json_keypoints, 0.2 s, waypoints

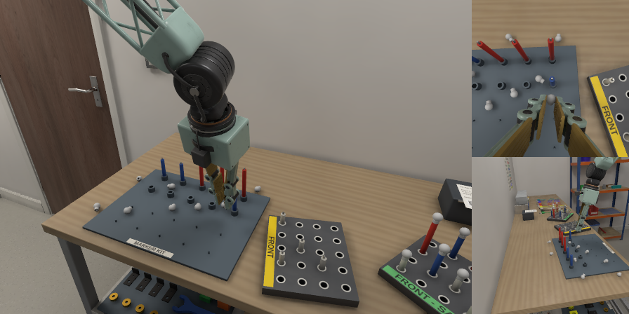R 814 -134 104, 16 24 -96, 62 -78 -9, 16. Base. Camera 639 -702 547, 30 82 -48, 94 -33 1
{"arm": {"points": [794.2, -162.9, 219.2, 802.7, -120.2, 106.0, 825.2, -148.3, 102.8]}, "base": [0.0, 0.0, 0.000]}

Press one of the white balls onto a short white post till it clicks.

{"arm": {"points": [821.0, -200.2, 215.4, 851.4, -150.6, 110.0, 865.1, -165.7, 108.8]}, "base": [0.0, -0.1, 0.000]}
